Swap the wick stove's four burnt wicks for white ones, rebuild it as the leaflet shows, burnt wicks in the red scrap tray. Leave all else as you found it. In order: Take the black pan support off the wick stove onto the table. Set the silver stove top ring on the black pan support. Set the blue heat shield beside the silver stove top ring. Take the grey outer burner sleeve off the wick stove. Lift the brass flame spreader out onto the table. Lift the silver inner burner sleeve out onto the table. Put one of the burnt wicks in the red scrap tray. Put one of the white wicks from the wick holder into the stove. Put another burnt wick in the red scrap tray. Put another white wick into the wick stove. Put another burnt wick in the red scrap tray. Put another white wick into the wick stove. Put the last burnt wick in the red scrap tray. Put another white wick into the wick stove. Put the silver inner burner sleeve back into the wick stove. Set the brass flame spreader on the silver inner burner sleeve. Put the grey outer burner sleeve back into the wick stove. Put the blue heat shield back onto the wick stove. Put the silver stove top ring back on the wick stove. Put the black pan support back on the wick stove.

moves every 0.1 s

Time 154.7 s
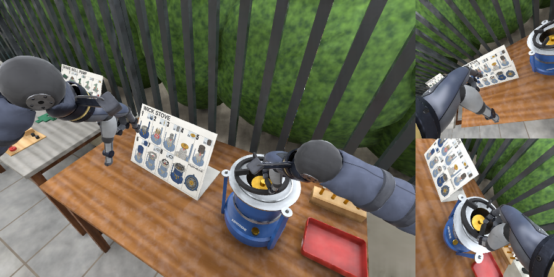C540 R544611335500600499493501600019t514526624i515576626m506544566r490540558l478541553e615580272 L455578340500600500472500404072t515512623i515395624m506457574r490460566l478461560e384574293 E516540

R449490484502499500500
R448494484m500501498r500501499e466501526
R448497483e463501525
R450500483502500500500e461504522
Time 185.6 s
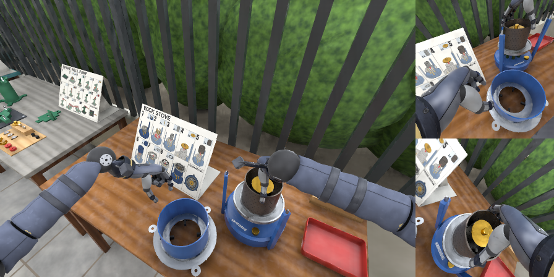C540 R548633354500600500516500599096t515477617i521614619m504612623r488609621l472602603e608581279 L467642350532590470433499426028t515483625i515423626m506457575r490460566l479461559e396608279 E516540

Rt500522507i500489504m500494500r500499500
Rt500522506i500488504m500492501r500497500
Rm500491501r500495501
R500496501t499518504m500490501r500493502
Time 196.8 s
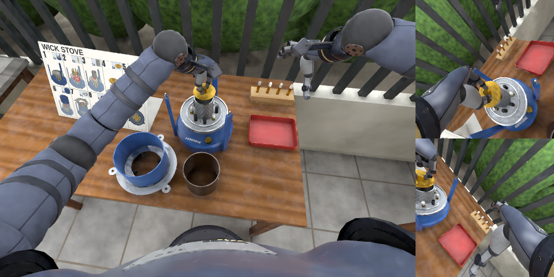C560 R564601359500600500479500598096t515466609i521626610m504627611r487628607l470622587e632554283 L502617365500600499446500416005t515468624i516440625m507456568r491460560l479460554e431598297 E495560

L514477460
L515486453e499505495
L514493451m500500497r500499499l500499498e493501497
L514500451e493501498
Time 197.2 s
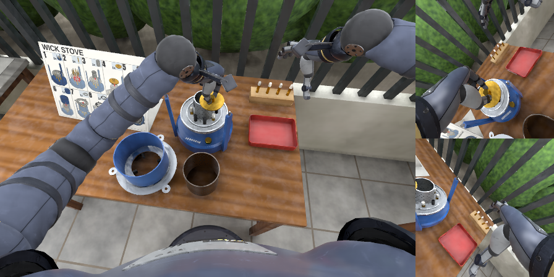C560 R564601359500600500479500598096t515466609i521626610m504627611r487628607l470622587e632554283 L508608348500600500446500416005t515468624i516440625m507456566r490459557l478459552e430599296 E495560

L514506453e493499499
L514516458t502486496r500499499e496505495
L513525465e500513489
L514535472e503519484
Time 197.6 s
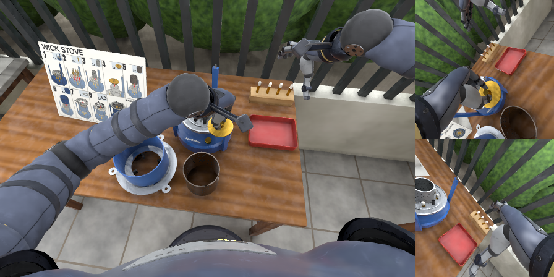C560 R564601359500600500479500598096t515466609i521626610m504627611r487628607l470622587e632554283 L514614327500600500446500416005t515467624i516440625m507455563r490458556l478458551e429601294 E495560

L514540479
L515545486
L517547492
L518549498
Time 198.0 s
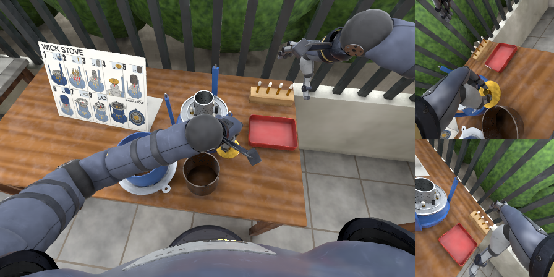C560 R564601359500600500479500598096t515466609i521626610m504627611r487628607l470622587e632554283 L520631321500600499446499416005t515467624i515440626m507455563r490458556l478458551e432609286 E495560

L518549502
L518549504e511510490
L516548505
L513548505
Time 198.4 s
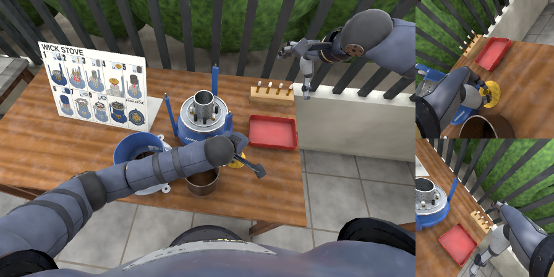C560 R564601359500600500479500598096t515466609i521626610m504627611r487628607l470622587e632554283 L528652322500600499446499416005t515467624i515440626m507455563r490458556l478458551e437614281 E495560

L510547505
L506539503
L502527501
L500513500
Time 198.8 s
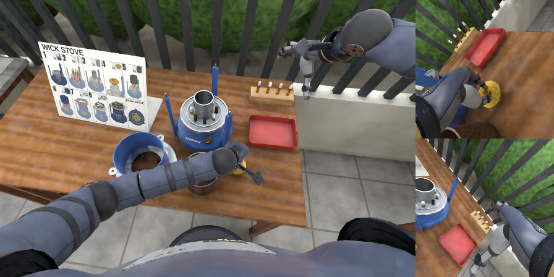C560 R564601359500600500479500598096t515466609i521626610m504627611r487628607l470622587e632554283 L531670323499600499446499416005t515467624i515440626m507455563r490458556l478458551e441617277 E495560

L500504500
hold
hold
L500501501501500500500
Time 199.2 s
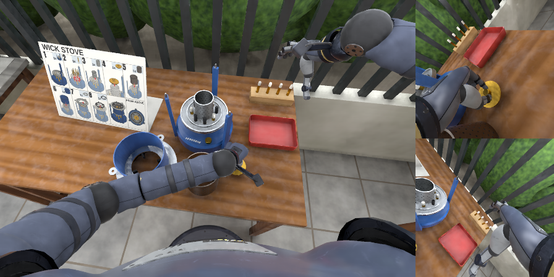C560 R564601359500600500479500598096t515466609i521626610m504627611r487628607l470622587e632554283 L531672323500600499446499416005t515467624i515440626m507455563r490458556l478458551e441618277 E495560

L500504502
L501507501
L500508500t501490497i501510497r500499500
L500506500t500497499i500503499e499499502
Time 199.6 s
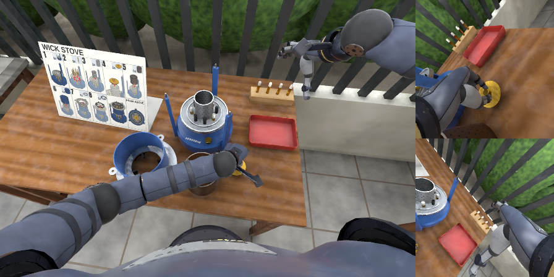C560 R564601359500600500479500598096t515466609i521626610m504627611r487628607l470622587e632554283 L532675324500600500446500416005t515467624i515440626m507455563r490458556l478458551e442618276 E495560

Lt500501500i500499500r500501500
L499500501t500502500i500498500r500501500
Lt500503500i500497500
Lt500504500i499496500
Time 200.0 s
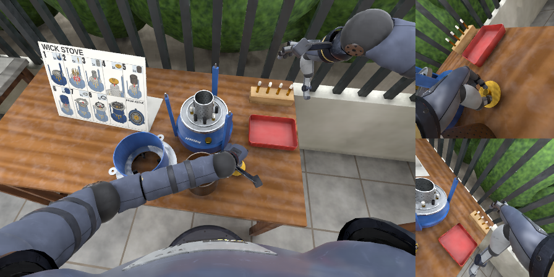C560 R564601359500600500479500598096t515466609i521626610m504627611r487628607l470622587e632554283 L531675324500600500446500416009t515470624i515437626m507455563r490458556l478458551e442618277 E495560

L500500500t500506500i499493500m500500502r500500503l500502503
Lm500501507r500501504l500501503
Li500497500m500500506r500501508l501502506
Lm500500503l501501503
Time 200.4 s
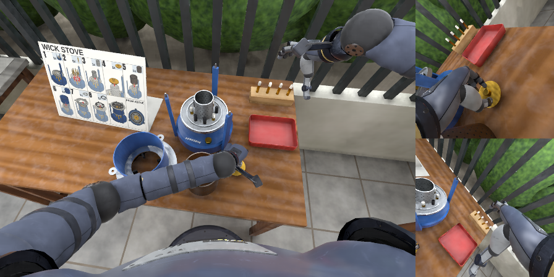C560 R564601359500600500479500598096t515466609i521626610m504627611r487628607l470622587e632554283 L531675324500600500446500416017t515475624i515430626m507456569r490459560l478460554e442618277 E495560

L500498500t500503500i500498500m500500502l500500502
L500488500t500511500i500490500m500500502r500500502l500500502
L500475500t500519500i500482500r500500502
L500460500t500525500i500476500m499500502
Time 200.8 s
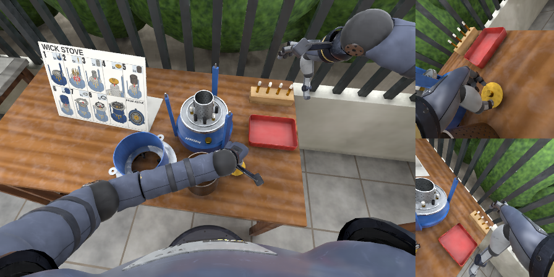C560 R564601359500600500479500598096t515466609i521626610m504627611r487628607l470622587e632554283 L531670324500600500446500416031t515484625i515422626m507456571r490459565l479460557e441617278 E495560

L500450500m499500504l500500502
L500445500i500490499e497488517
L500444500m500500502e500486519
L500444500e503486519
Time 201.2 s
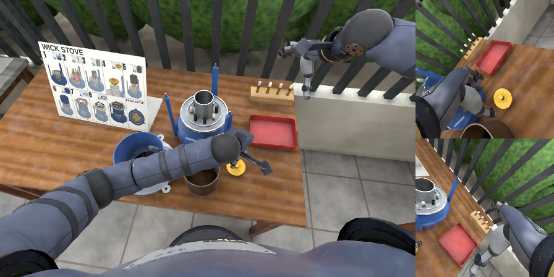C560 R564601359500600500479500598096t515466609i521626610m504627611r487628607l470622587e632554283 L531648324500600501446501416058t515503624i515404625m506456574r490459566l478461559e440613284 E495560

L500444500e506485518
L500443500e509484519
L500444501e511482520
L497449505
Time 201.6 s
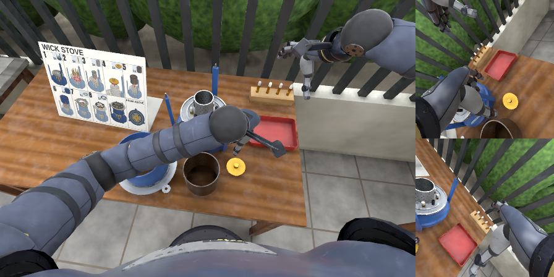C560 R564601359500600500479500598096t515466609i521626610m504627611r487628607l470622587e632554283 L531624324500600500446501416059t515503624i515403625m506456574r490459566l478460559e443606292 E495560

L492456512
L483472524
L474488536
L468500543
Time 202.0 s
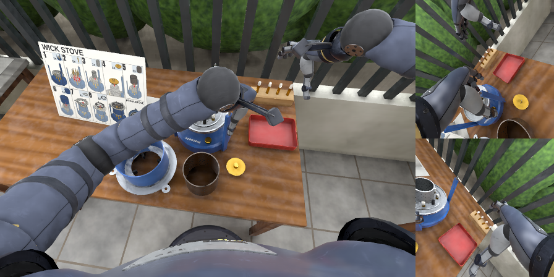C560 R564601359500600500479500598096t515466609i521626610m504627611r487628607l470622587e632554283 L524611334500600500446500416059t515503624i515403625m506456574r490459566l478460559e441600298 E495560

L467506545
L467507545
L468507545
L469510544
